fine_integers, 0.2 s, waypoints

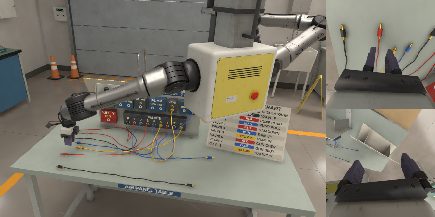R 326 -402 525, 0 0 -100, 0 -100 0, 94. L 468 616 85, 4 9 -100, 89 -46 0, 26. Base. Camera -764 652 828, 82 -39 -43, -42 -91 3
32633,-40198,52543,31411,-19,-2,9400,46798,61604,8527,-26398,-15984,-1263,2608,0,0,0

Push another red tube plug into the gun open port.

32630,-40207,52545,31413,-19,-3,9400,47236,63543,7625,-25898,-16621,-1331,2608,10,-6,-1
